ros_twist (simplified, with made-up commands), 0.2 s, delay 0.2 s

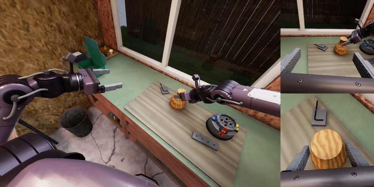R 646 -45 123, 53 41 -75, 61 -79 0, 75. L 421 272 337, 79 -53 -31, -55 -84 4, 110. Base. Camera 129 30 632, 63 25 -74, 37 -93 0

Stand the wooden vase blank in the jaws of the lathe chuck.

right_twist: {linear: {x: -0.002, y: 0.001, z: 0.000}, angular: {x: 0.01, y: -0.02, z: 0.00}}
right_gripper: {position: 0.035}
left_twist: {linear: {x: 0.000, y: 0.000, z: 0.000}, angular: {x: 0.00, y: 0.00, z: 0.00}}
left_gripper: {position: 0.110}
cmd_vel: {linear: {x: 0.000, y: 0.000}, angular: {z: 0.00}}
